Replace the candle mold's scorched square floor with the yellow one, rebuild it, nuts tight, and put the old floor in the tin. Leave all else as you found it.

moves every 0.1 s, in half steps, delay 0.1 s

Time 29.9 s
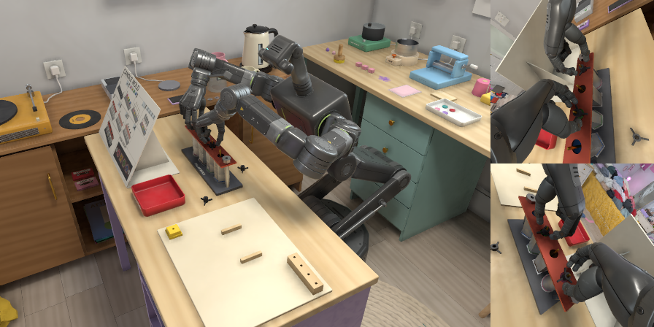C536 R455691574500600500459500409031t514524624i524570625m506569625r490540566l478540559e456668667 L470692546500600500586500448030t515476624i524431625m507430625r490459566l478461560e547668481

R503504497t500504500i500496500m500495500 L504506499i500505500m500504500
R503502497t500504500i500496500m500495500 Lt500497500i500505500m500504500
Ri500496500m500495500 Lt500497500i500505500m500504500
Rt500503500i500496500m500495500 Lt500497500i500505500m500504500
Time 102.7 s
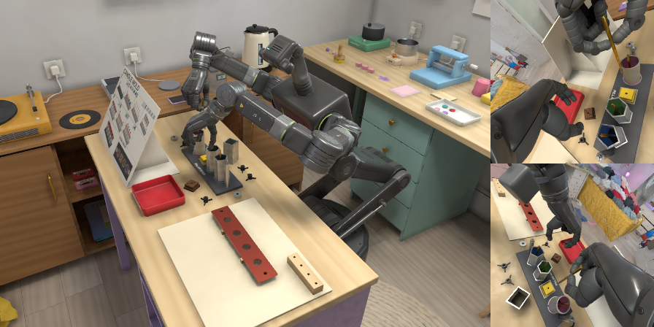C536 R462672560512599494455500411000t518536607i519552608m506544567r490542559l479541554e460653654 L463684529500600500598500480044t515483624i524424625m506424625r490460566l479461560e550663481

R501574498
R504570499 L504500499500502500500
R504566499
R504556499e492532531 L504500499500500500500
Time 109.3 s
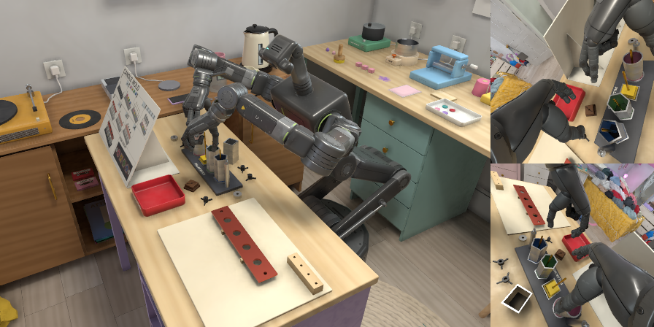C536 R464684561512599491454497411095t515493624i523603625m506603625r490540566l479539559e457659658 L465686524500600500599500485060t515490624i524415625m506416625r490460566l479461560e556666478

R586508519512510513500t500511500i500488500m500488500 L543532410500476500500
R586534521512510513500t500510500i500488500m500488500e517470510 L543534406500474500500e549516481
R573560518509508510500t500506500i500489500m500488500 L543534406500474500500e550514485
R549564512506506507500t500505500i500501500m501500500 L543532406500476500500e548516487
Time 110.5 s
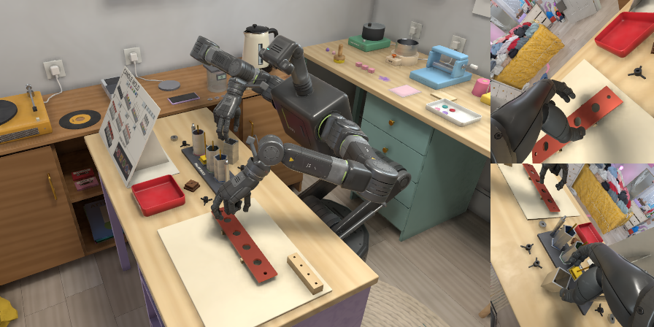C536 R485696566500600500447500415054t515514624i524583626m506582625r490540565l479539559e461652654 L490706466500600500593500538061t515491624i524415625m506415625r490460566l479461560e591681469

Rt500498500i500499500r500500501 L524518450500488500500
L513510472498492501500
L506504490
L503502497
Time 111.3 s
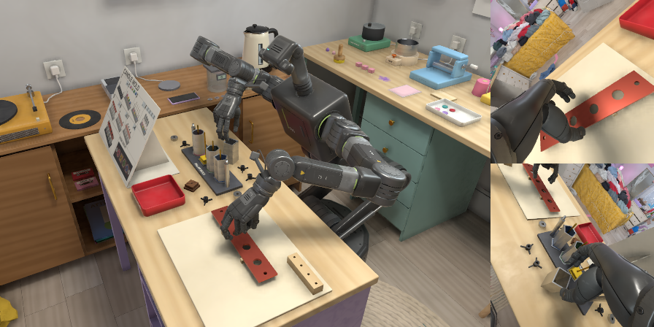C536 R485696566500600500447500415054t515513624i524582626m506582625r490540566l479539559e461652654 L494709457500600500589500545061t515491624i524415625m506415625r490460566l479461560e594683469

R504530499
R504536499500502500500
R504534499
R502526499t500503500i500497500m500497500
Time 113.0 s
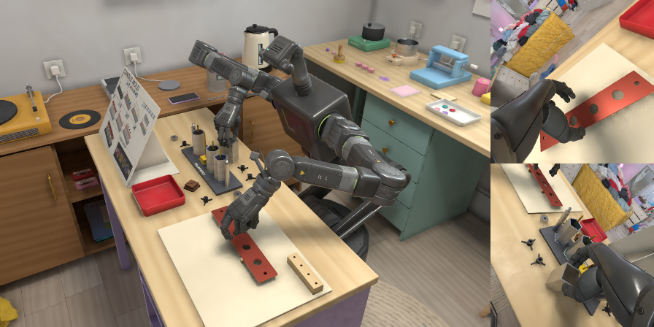C536 R485702566500600500446500416036t515522624i524573625m506573625r490540559l479540554e459654653 L494709457500600500589500545061t515491624i524415625m506415625r490460566l479461560e594683469

R493436496500506500500e513478527
R483422492500514500500
R477408490500520500500t501511498r499501499l500501499
R470402489500522500500
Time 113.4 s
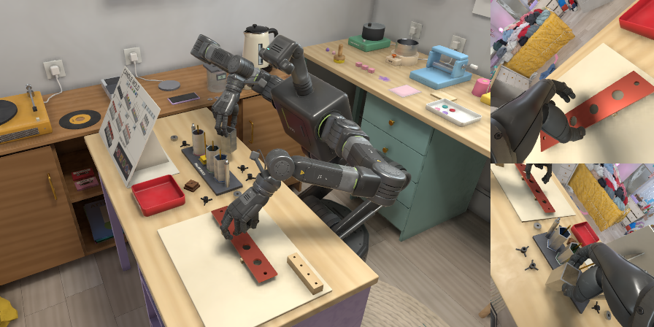C536 R483690566500600500442500418036t515522624i524573625m506573625r490541557l479540552e462649654 L494708457500600500589500545061t515491624i524415625m506415625r490460566l479461560e594682469

R464398489501526502500
R459398486501530502500r500502499l500501499e529462499
R448426483500538500500e525468493
R432470479500548500500e515484486
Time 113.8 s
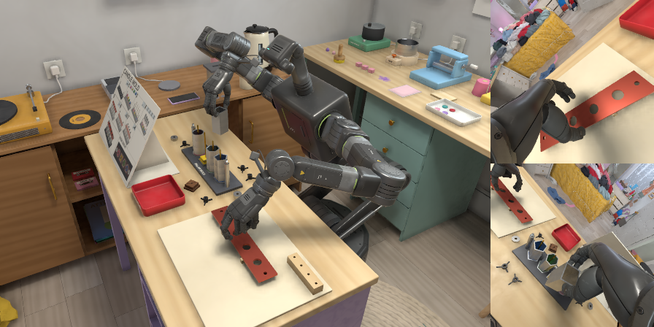C536 R474667563500600500426500433036t515522624i524573625m506573625r490542556l478542551e469639649 L494709457500600500589500545061t515491624i524415625m506415625r490460566l479461560e594682469

R437520479500544500500e497504490
R463560487501524502500e481522507
R488582495e473532522
R500590500e470536529
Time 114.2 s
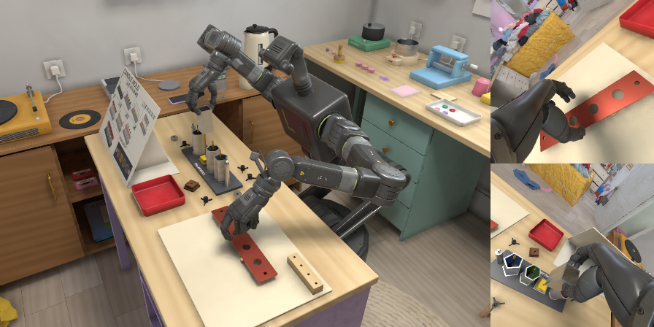C536 R463670560501600500412501452036t515522624i524573625m506573625r490543556l478542551e469639645 L494709457500600500589500545061t515491624i524415625m506415625r490460566l479461560e594682469

R502586499500500500500
R503568497
R504554499
R504540499
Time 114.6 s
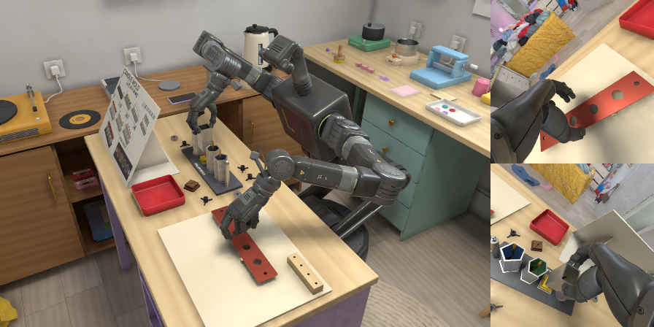C536 R463689560500600500412500453036t515522624i524573625m506573625r490543556l478542551e464646646 L494709457500600500589500545061t515491624i524415625m506415625r490460566l479461560e594682469

R504526499t502510498m500494498
R504512499
hold
hold
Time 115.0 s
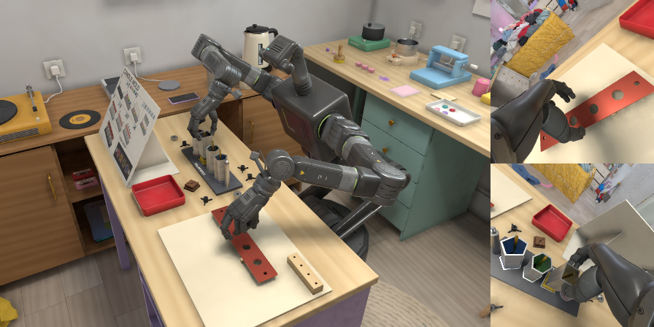C536 R463693560500600500412500452036t516522624i524573625m507573625r490543556l478542551e463647646 L494709457500600500589500545061t515491624i524415625m506415625r490460566l479461560e594682469

R501504498t501513497i499493499 L502510499
R501508498t501520495i499490498m499491497 L502520499
R502510499500498500500t501521495m499490497 L502534499
R502510499i499489498m499489497 L504540499
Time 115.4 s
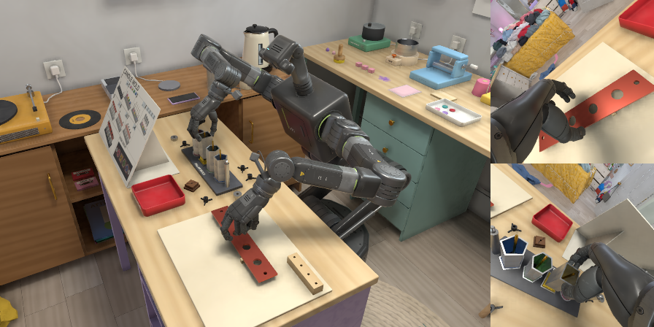C536 R463694560501600500412500452035t516522624i524573625m507573625r490543556l478542551e463648646 L494710457500600500589500545061t515491624i524415625m506415625r490460566l479461560e594683469

R502510499 L504536499
R501508498 L504526499500502500500t500495500i500503500m500503500
R501508498 L502516499t500493500i500509500m500508500
R504510499 L502510499i500507500m500510500
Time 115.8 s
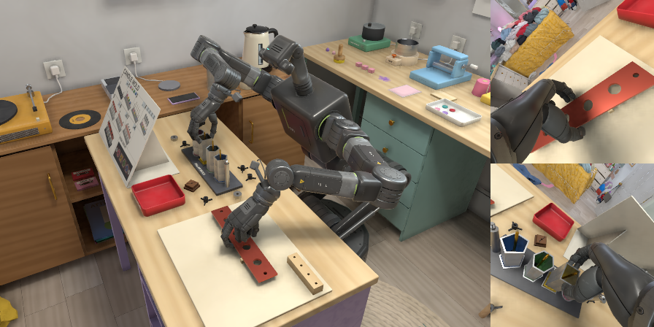C536 R463696560501600500412500452035t516522624i524572625m506572625r490543556l478542551e462649646 L494717457500600500589500545058t515489624i524416625m506417625r490460566l479461560e595685469

R504512499 L502506499t500500501i500505500m500505500
R502510499 Lt500492500i500502500m500501500r500500499l500500499
R502510499 Lt501482498i499505500m500504499r500500497l500500497
R502508499 Lt502474496i499508499m500507498l501500497
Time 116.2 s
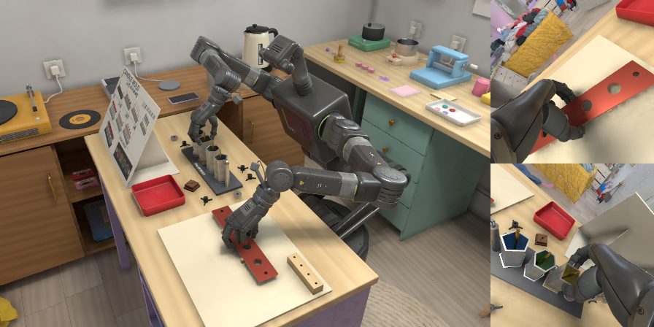C536 R463698560501600500412500452035t516522624i524572625m506572625r490543556l478542551e462649646 L494718457500600500590500545053t515489625i524421625m506421625r490460566l479461560e595685469

Lt502477496i499509499m500509498r500500497
Lt502477496i499512499m500512498r500500497l501499497
hold
Li499512498m499512497r500500497
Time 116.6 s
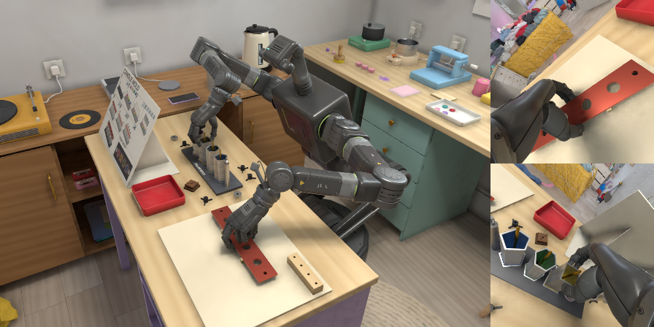C536 R463699560501600500412500452035t516522624i524572625m506572625r490543556l478542551e461650646 L494718457500600500590500545051t515485624i523420625m507420625r491460562l480461556e595685469

Lr500500497l500500498
Rt500511498i499495499m500495499 L502496499
Rt500501500i500499500m500499500 L502484499m500511498r499499497l500500498
Rt500499500i500501500m500501500 L501468502
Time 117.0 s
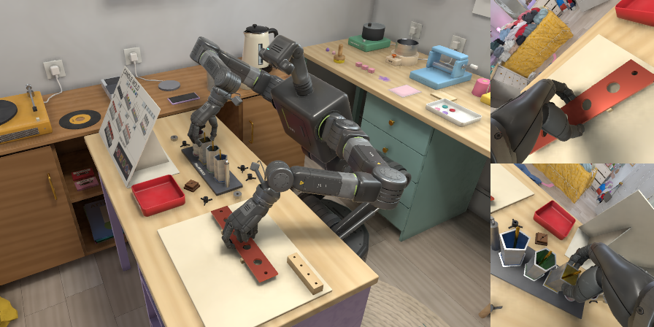C536 R463699560501600500412500452035t515522624i523572625m506572625r490543556l478542551e461650646 L495718457500600500590500545051t515486624i523420625m506420625r491460559l479460553e595685469

Rt500499500i500502500m500502500 L498456507
R504494499t500499500i500503500m500502500 L494454516r500499499l500499499
R502478499t500498500i500503500m500503500 L488458526e469470500
R501458498t500493500i500506500m500507500r500499504l500498503 L480462542
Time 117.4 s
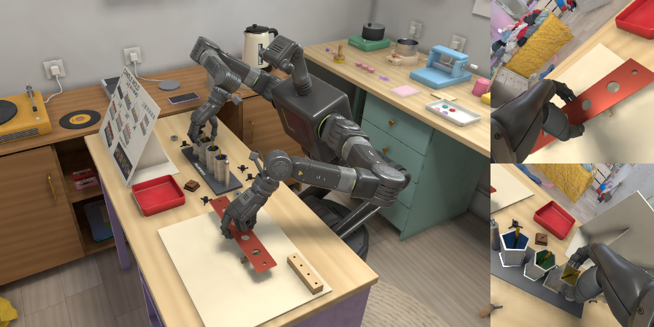C536 R463698560501600500412500452040t515520625i524575625m506575625r490543556l478542551e461650646 L493709460500600500590500545051t515486624i523420625m506420625r490459557l479460552e593683469

R501442498m500505500l500499503 L469462564500498500500t501477496r500499499l500499499
R501436504r500498507l501498506e512482528 L461462581
R494436516i500501500r500500504l500500504e510484539 L457460588
R481450538500496500500r500501503l500500503e502500564 L456460592r499498499
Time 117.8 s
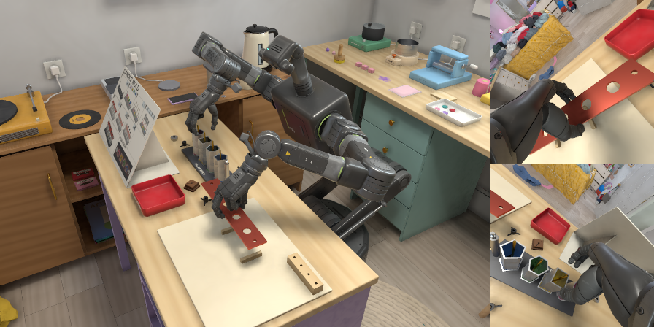C536 R462686561501600500412500452052t515514625i524580625m506580625r490541562l478540555e464646647 L486701474500600500589500545051t515486624i523420625m506420625r490458556l478458551e586678469

R465472565500488500500r500500502l500500502e493522597 L456458592
R455492586500484500500 L456460590
R449500596501484502500 L456458590
R447504599501484502500r500499501l501500501 L457460590e413448538
